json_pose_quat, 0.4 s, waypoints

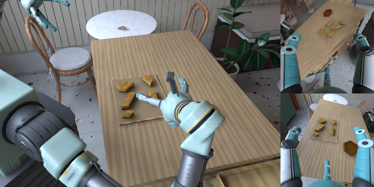R 351 -395 250, 55 66 -51, 61 -74 -30, 142, tips 0 -82 147, 71 41 147, -71 41 147. L 455 209 325, 25 -78 -58, -92 -38 12, 142, tips 0 82 147, 71 -41 147, -71 -41 147. Base. Camera -126 -630 738, 62 43 -66, 57 -83 0
{"right": {"position": [0.351, -0.395, 0.250], "rotation": [0.286, -0.838, -0.225, -0.406], "gripper": 0.142, "thumb": [0.000, -0.082, 0.147], "index": [0.071, 0.041, 0.147], "middle": [-0.071, 0.041, 0.147]}, "left": {"position": [0.455, 0.209, 0.325], "rotation": [0.297, 0.754, -0.471, 0.348], "gripper": 0.142, "thumb": [0.000, 0.082, 0.147], "index": [0.071, -0.041, 0.147], "middle": [-0.071, -0.041, 0.147]}, "base": [0.000, 0.000, 0.000]}

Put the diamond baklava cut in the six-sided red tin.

{"right": {"rotation": [0.285, -0.839, -0.224, -0.406]}, "left": {"position": [0.456, 0.210, 0.324]}, "base": [0.009, -0.024, 0.131]}
